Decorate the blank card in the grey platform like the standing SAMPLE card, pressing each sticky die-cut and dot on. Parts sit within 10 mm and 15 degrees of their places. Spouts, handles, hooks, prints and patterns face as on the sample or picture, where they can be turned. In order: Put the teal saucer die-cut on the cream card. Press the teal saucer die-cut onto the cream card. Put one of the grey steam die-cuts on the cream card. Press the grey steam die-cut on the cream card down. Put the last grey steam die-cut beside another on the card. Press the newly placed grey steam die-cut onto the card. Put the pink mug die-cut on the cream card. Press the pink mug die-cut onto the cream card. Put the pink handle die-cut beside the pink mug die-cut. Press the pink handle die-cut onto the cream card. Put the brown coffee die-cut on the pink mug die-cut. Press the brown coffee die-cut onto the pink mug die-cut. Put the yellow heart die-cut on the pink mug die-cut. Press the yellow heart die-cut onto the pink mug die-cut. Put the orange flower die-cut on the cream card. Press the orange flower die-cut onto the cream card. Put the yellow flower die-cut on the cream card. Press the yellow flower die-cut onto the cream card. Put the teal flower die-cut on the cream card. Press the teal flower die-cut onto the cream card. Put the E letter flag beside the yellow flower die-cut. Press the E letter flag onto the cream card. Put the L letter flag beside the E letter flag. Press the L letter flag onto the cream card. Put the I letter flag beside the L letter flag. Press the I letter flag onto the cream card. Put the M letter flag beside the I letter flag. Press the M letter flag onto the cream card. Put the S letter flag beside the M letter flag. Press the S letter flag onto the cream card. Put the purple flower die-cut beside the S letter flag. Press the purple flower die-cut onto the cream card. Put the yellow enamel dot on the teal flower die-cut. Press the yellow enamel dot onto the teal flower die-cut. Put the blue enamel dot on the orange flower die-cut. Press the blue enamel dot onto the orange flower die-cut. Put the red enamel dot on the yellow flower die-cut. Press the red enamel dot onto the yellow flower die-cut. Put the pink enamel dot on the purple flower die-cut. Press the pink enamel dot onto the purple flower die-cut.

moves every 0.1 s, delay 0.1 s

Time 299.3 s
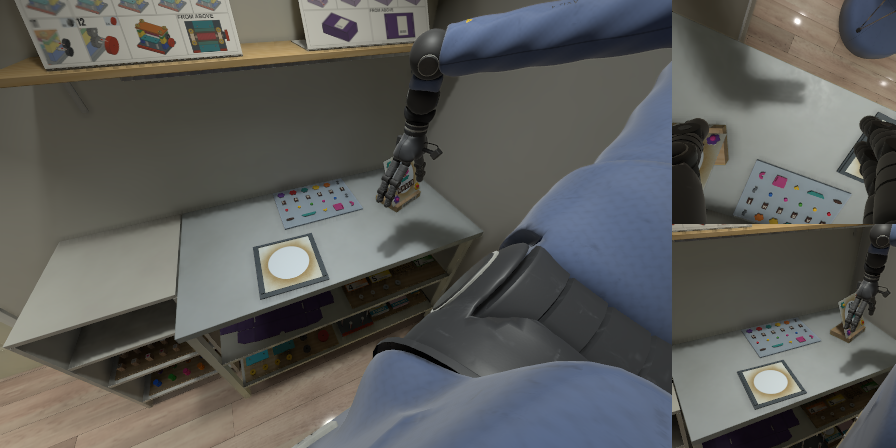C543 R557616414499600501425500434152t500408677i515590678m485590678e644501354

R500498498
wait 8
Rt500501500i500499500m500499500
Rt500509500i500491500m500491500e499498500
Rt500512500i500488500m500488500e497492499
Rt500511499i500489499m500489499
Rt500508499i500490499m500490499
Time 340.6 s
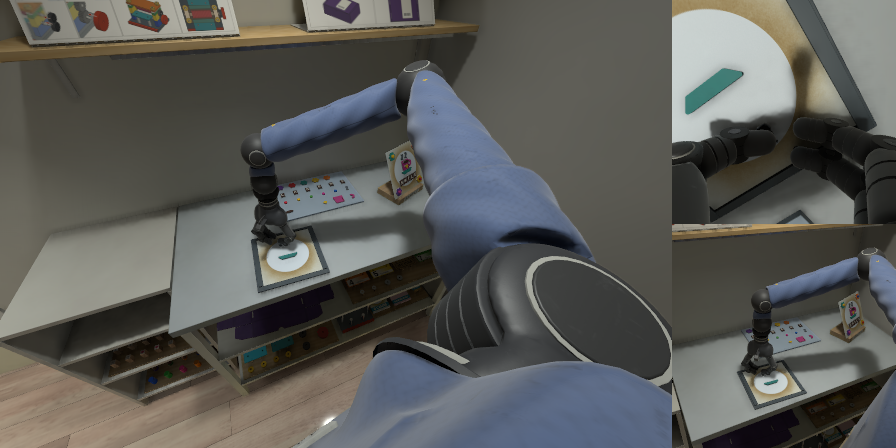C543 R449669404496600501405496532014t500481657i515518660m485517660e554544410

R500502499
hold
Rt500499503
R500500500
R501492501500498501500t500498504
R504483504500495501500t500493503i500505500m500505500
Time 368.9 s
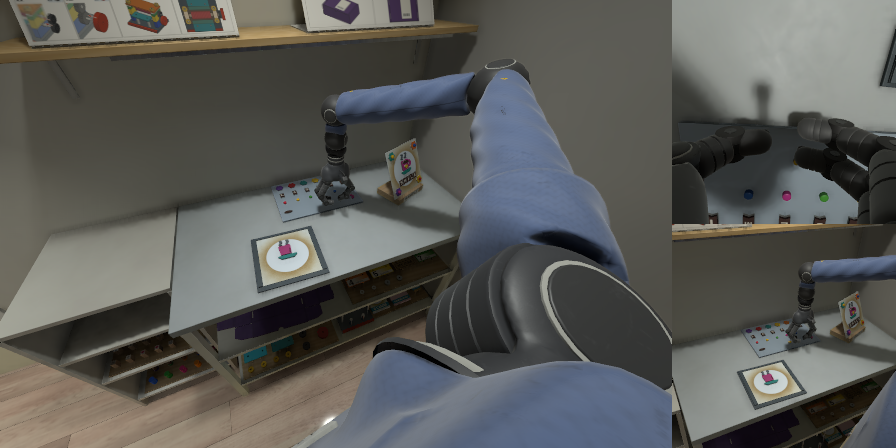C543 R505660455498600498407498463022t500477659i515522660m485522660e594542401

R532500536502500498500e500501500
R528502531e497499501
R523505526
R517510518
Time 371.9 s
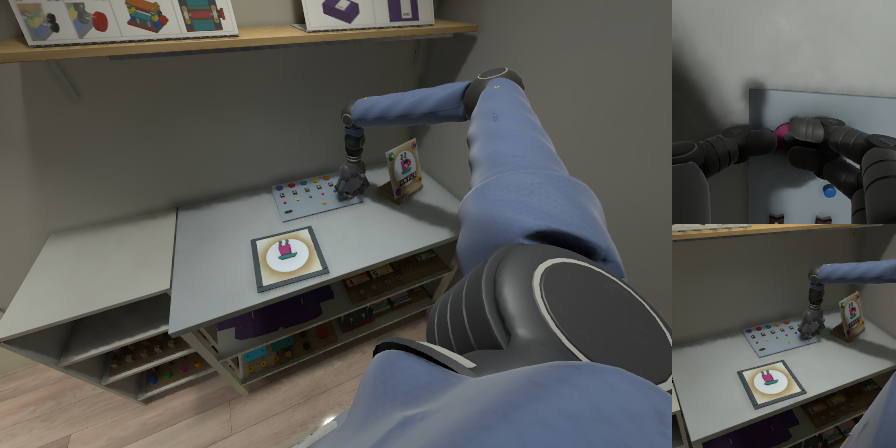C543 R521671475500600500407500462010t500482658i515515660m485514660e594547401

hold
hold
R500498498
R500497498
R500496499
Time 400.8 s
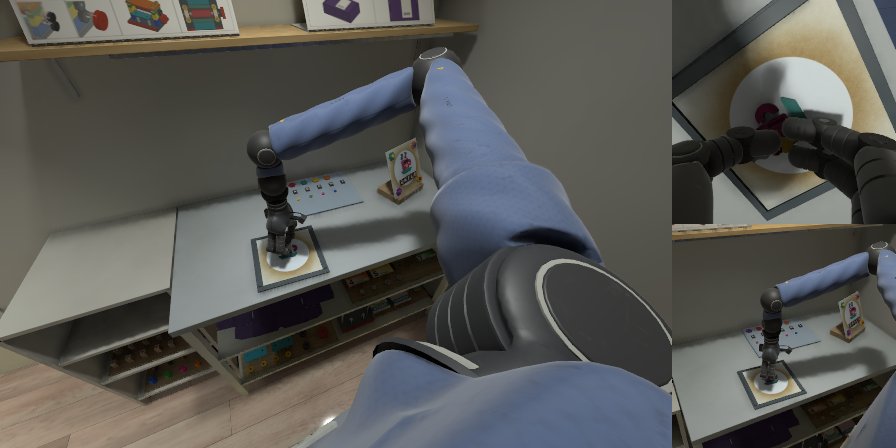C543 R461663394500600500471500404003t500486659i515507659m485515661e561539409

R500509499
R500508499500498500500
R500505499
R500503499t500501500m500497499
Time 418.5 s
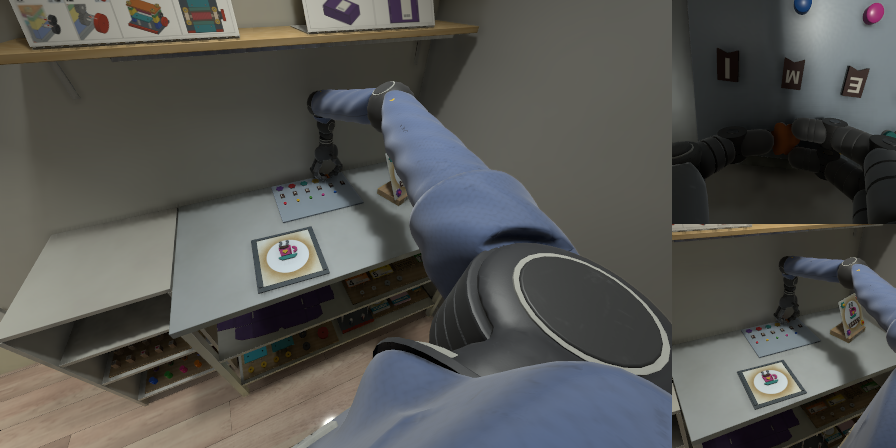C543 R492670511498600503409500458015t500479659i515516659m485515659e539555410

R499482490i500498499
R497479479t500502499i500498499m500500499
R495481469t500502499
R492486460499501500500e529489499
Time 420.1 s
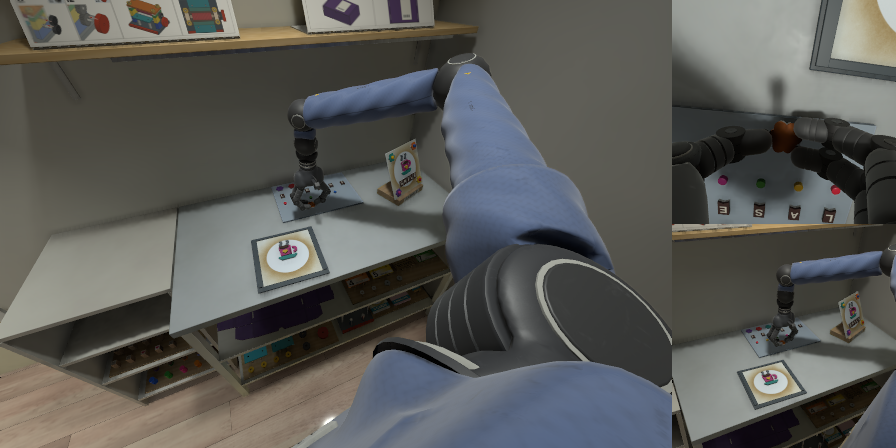C543 R479661444499600503408500460019t500477660i515518661m485518660e576541406

R488500450e496504501
R490502455e496504501
R492506462498501500500
R495511473
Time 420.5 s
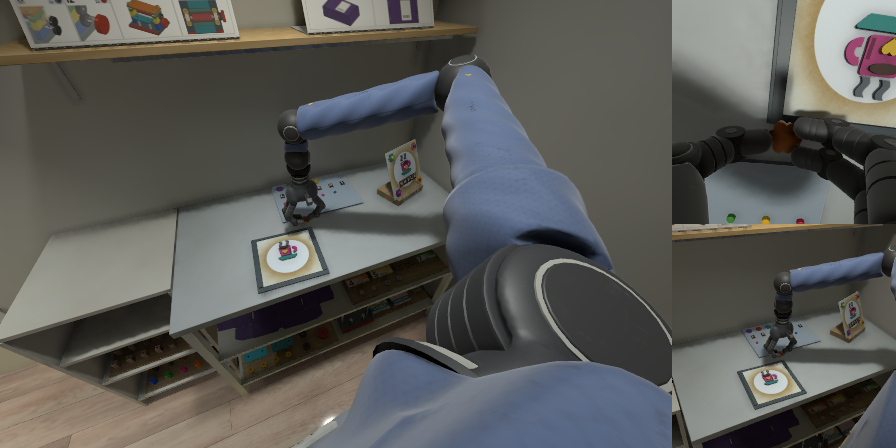C543 R474662423500600502408500461019t500477660i515518661m485518660e576541406

R497511484
R499507492
hold
hold
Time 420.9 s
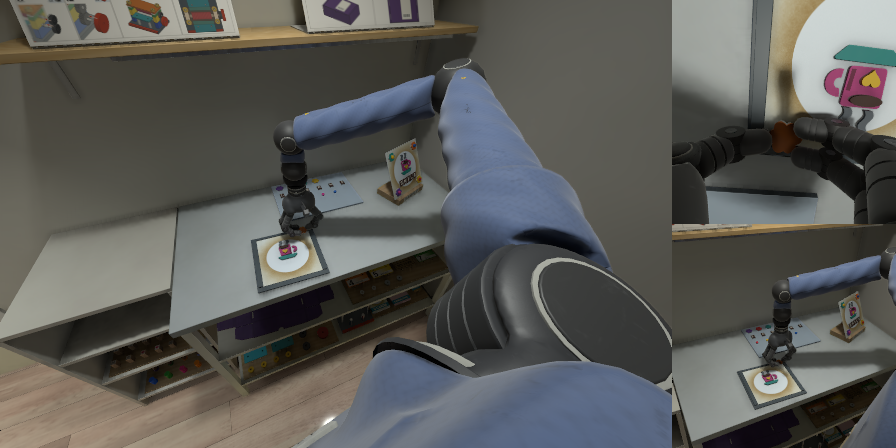C543 R473666415500600500407500462019t500477660i515518661m485518660e574543407

hold
R500499499
hold
R499500500
hold
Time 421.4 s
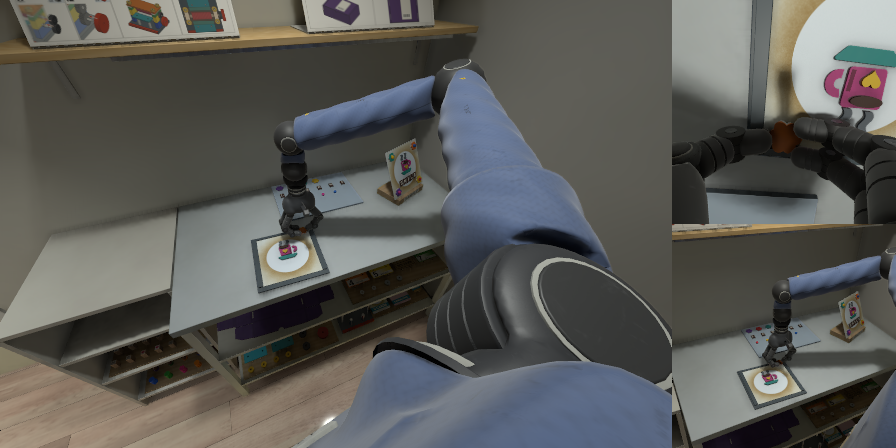C543 R473666415500600500407500462019t500477660i515518661m485518660e574543407

hold
R500498499
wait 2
R500502500500497499500
R501506501500494499500
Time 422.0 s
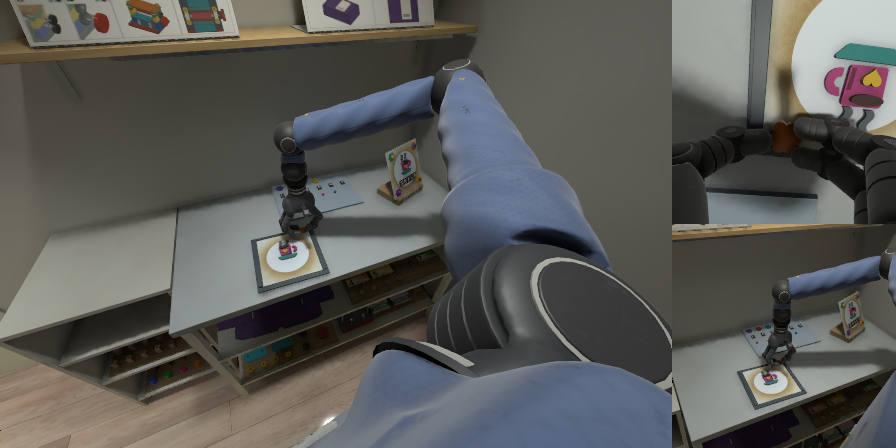C543 R472666416500600500408500462019t500477660i515518661m485518660e574544407

R501508500500495500500
R500507499
R500505499
R500503498t500502498i500498499m500499500
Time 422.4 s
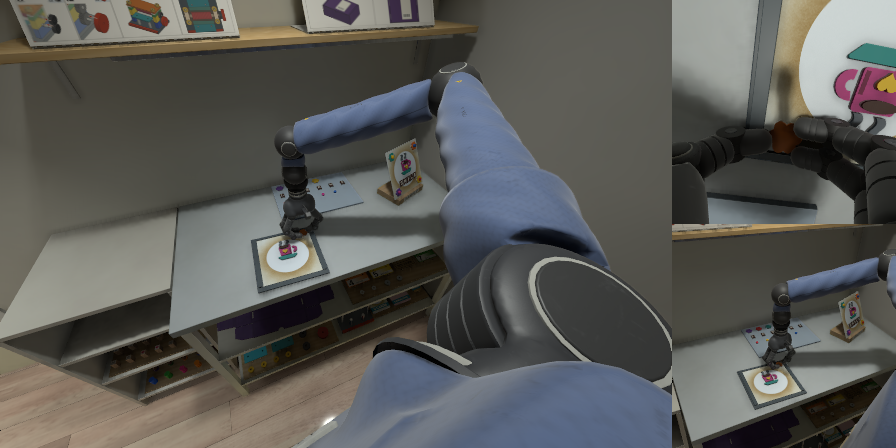C543 R473670416500600500410500457019t500477660i515518661m485518660e573545407

Rt500501500i500499500m500499500
Rt500499501i500501500m500501500
Rt500498501i500502500m500502500
R500500499t500496500i500503499m500503499
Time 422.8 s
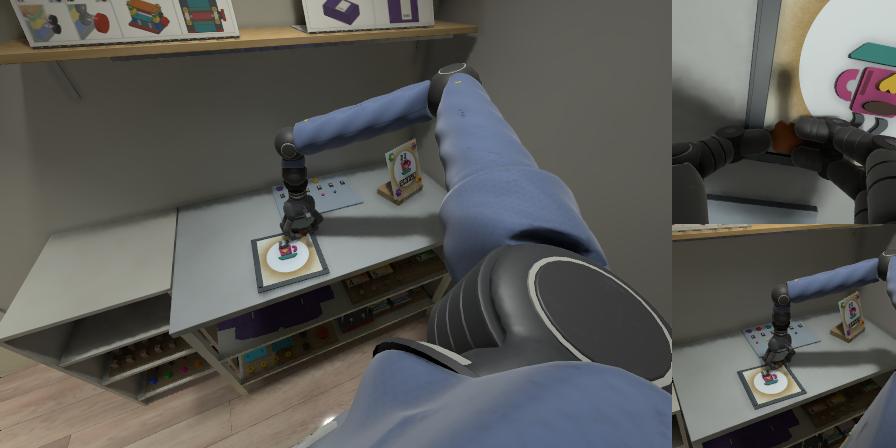C543 R473671416500600500410500457021t500476659i515520661m485519661e573545407

Rt500495500i500503499m500504499
Rt500494500i500506499m500506499
Ri500504500m500504500
hold
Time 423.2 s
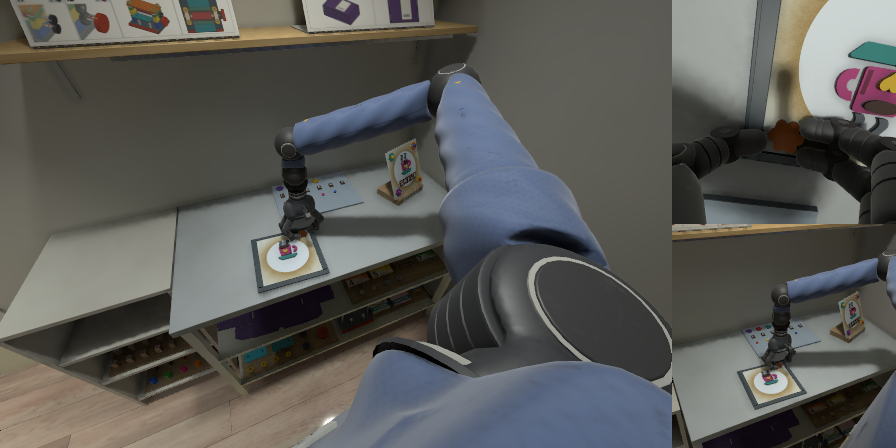C543 R473671417500600500410500457030t500472658i515525660m485524660e573546407

hold
R500499498
Rt500499501
hold
Rt500500501
hold
Rt500501501
R500494498
R499490498
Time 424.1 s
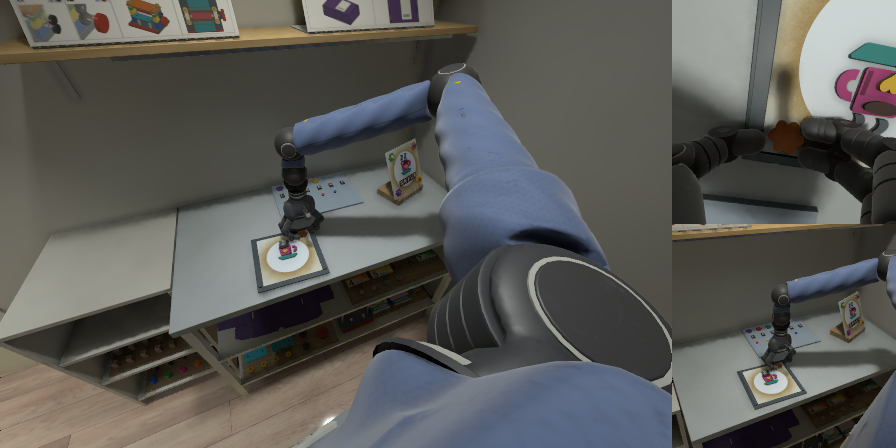C543 R473671416500600500410500457032t500471659i515526660m485525660e573546407

R490491494499500502500t500501500e497496500
R480496490498500504500
R483500492499500504500t500501499
R494503496
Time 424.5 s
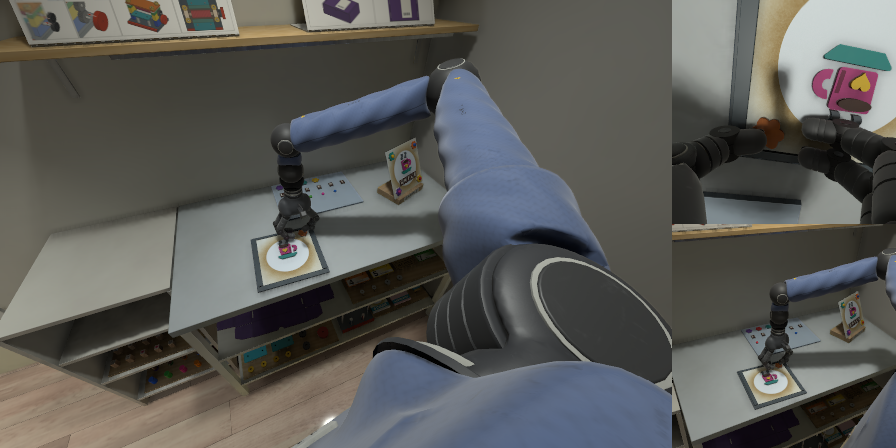C543 R467668414497600498410496456031t500472659i515526660m485525660e572543408

R500505498
R501505499
R500504499t500500501
hold
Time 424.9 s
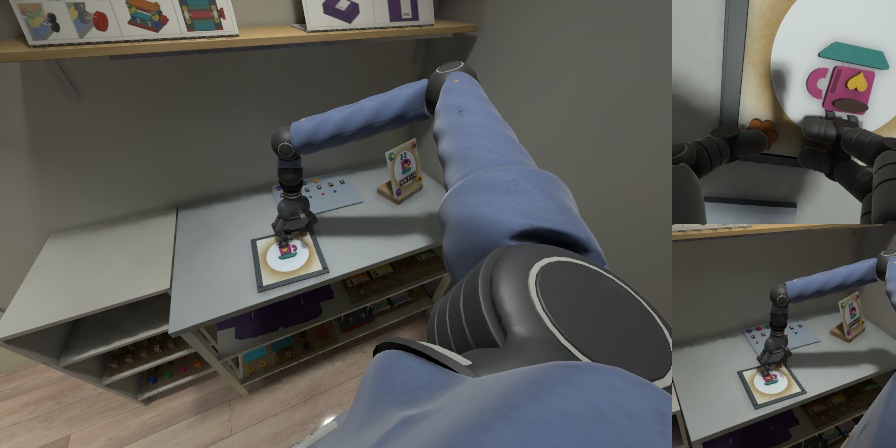C543 R467669414496600498410495457029t500474657i515526660m485525660e571545408

hold
R500493501t500499503
R501483505t500496503i500502500m500503500
R503477517500501500500
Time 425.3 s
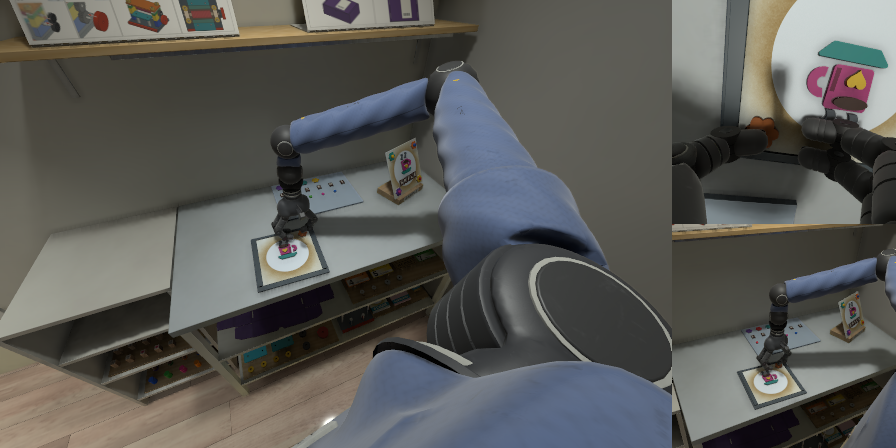C543 R467668414496600498410495456030t500473659i515526660m485525660e571544408

R504476529t500498500
R505483540501501499500t500500499e499494500
R507491549e494496501
R507496554502501499500e493497501
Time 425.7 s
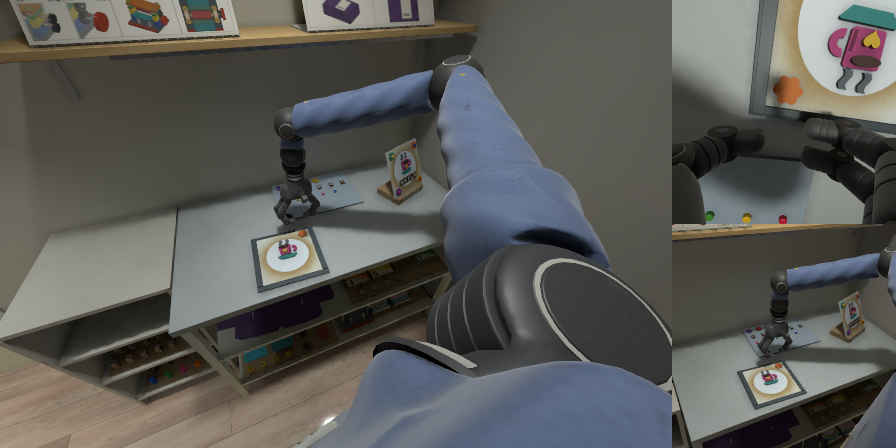C543 R469660429496600498409496458035t500470659i515528660m485528660e573542407

R507498554502501500500e489501502
R507498553502502500500e488501502
R508498553
R508498554502501499500
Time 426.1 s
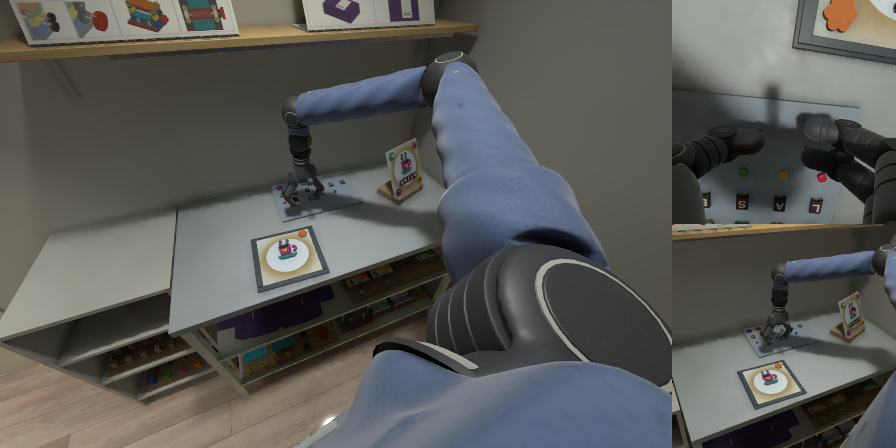C543 R472659453497600499409497460035t500471659i515528660m485528660e569540407

R507498554502501499500
R507499554503501499500
R507499554503502499500e467505504
R507498553e463504503
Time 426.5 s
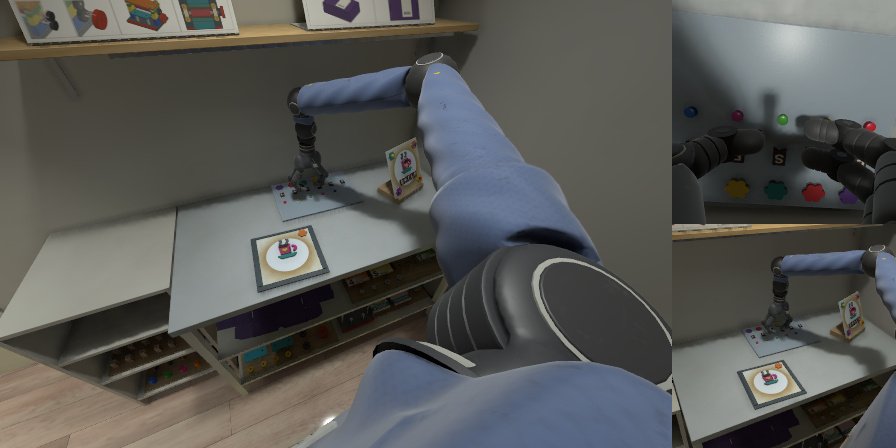C543 R476659477498600501408498461035t500471659i515528660m485528660e560541409

R507499552503501499500
R507502548503501499500
R505506540
R504510527
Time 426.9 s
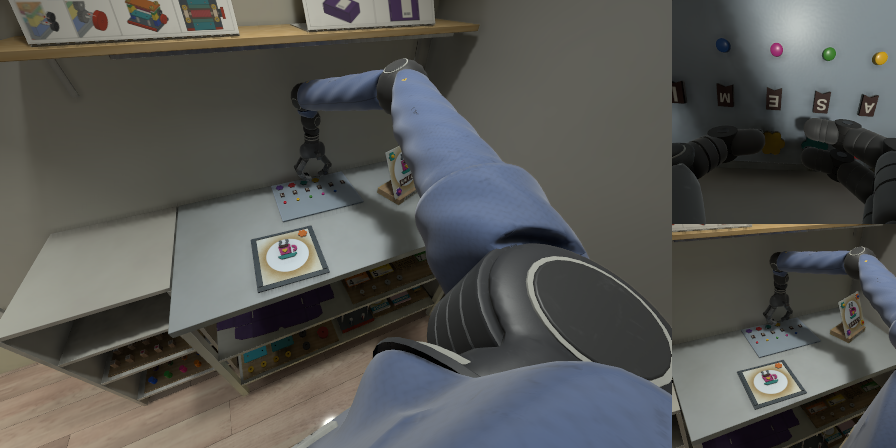C543 R479661499498600502407499462035t500471659i515528660m485528660e544544409

R502512516502501499500
R501508507
hold
hold
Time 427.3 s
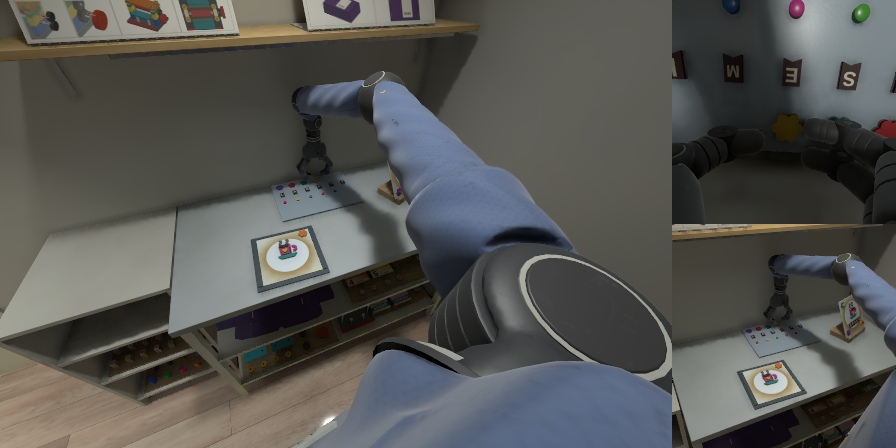C543 R480665506499600503407500463035t500471659i515528660m485528660e533550409

hold
hold
hold
R500498497
hold
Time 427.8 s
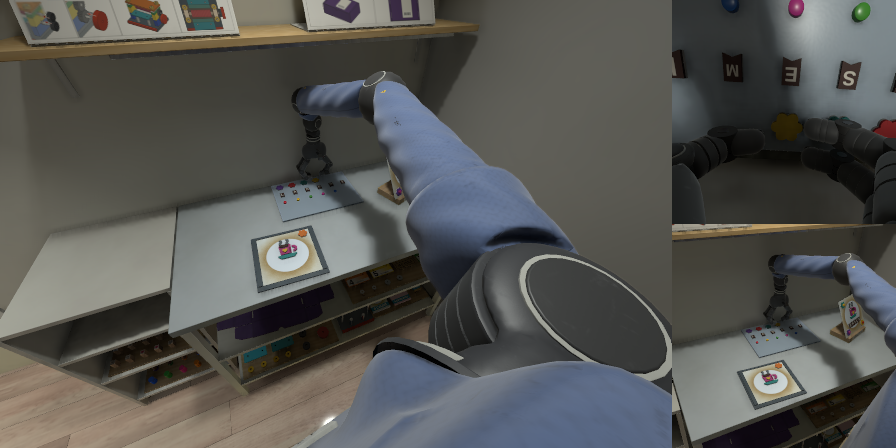C543 R479665506499600504407501463035t500471659i515528660m485528660e533550409

hold
hold
R500503497
R500508497500500501500
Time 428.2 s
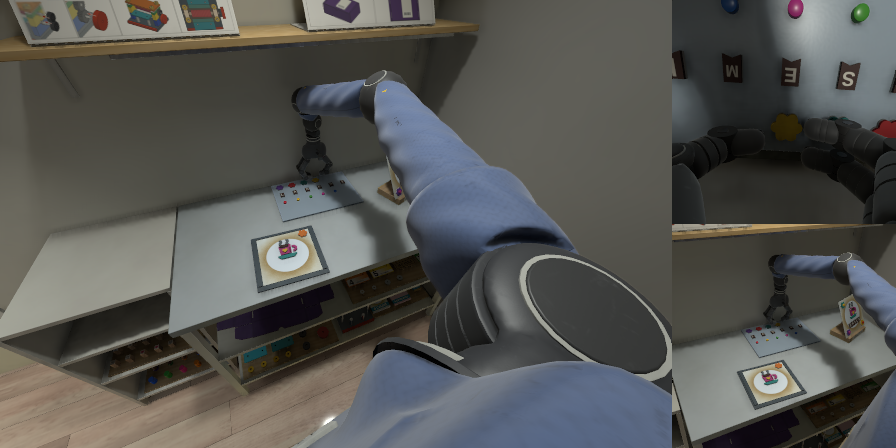C543 R479665506499600504407501463035t500471659i515528660m485528660e534550409

R500510497
R501508498
R500505498
R500503497
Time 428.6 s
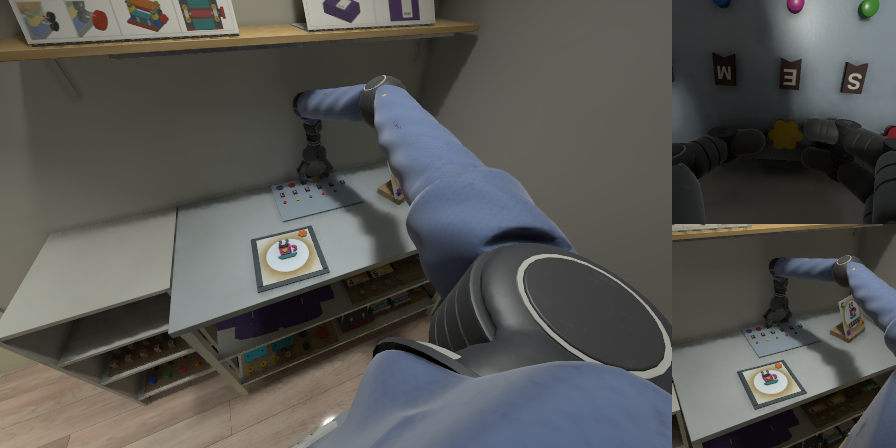C543 R479670506498600503407500463035t500471659i515528660m485528660e534552409

hold
hold
Rt500505500i500496500m500496500
Ri500495500m500490500
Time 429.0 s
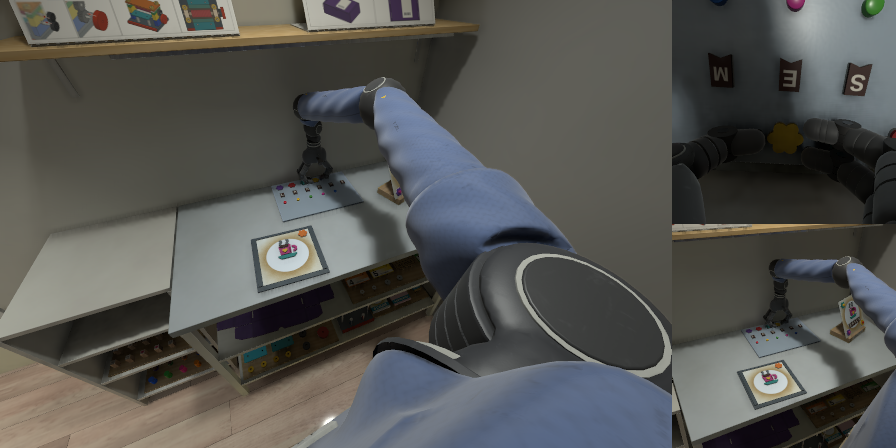C543 R479671505498600503407500463034t500471659i515527660m485528660e534553409

Rt500505500i500495500m500495500
Rt500498500i500495500m500495500
Ri500495500m500500501
Rt500500499i500499500m500499500
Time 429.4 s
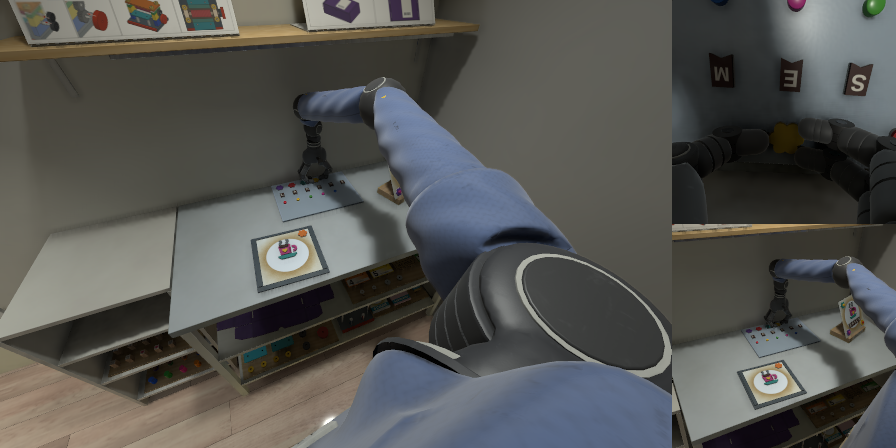C543 R479671505498600503407500463025t500474659i515521660m485521660e534553409

Rt500503499i500499499m500498499
hold
Rt500504499i500498499m500497499
Ri500497499
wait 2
R500497498m500497499
hold
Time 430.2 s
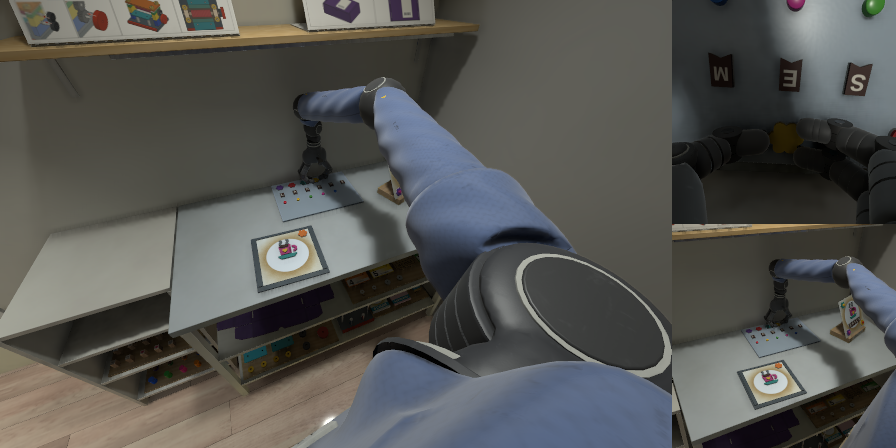C543 R479671505498600503407500463023t500475658i515521660m485520660e534553409

hold
Rt500504499m500496499
Ri500497499
R501497498t500505498i500496499m500495498
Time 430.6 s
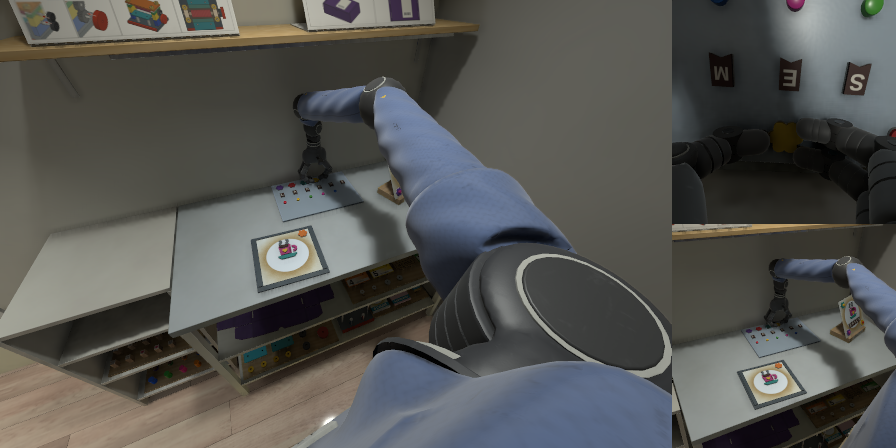C543 R479671505498600504407500463023t500475658i515520660m485520660e534553409

Ri500495499m500494498
Rt500506497m500494497
Ri500494498m500493497
R500497498t500507497
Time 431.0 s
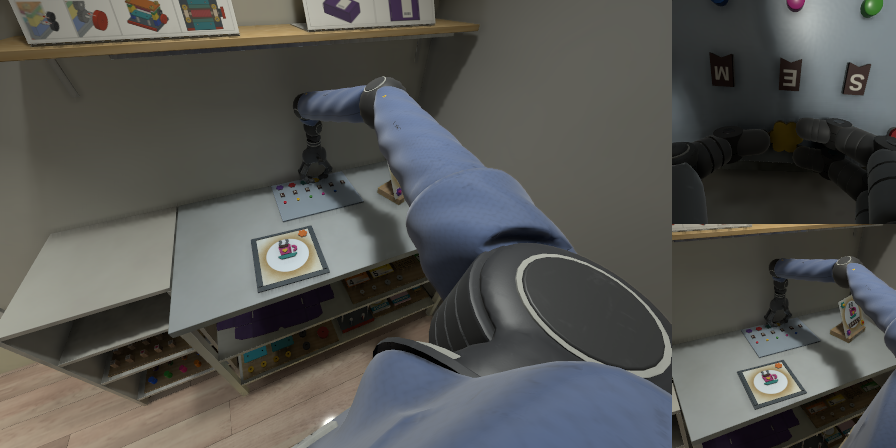C543 R479670505498600503407500463022t500475659i515520660m485520661e534553409

hold
R500497498501499500500t500508496i500493497m500492496
hold
R501496498500498500500
